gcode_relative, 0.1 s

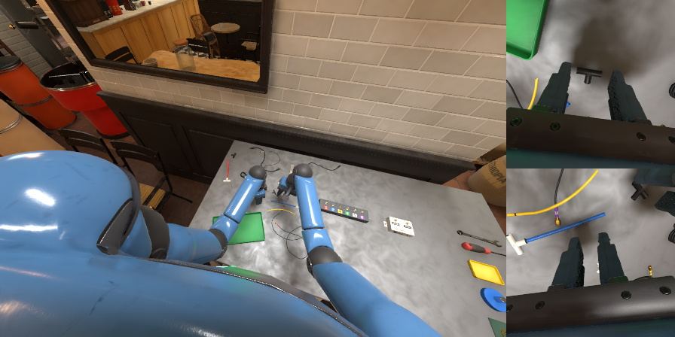R 529 50 88, -2 25 -97, -5 97 25, 22. L 485 167 39, 0 0 -100, 73 68 0, 48. Base. Camera 98 28 855, 55 23 -80, 38 -92 0

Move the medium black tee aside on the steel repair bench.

T2 G91 G1 X-0.5 Y-0.3 Z-8.1
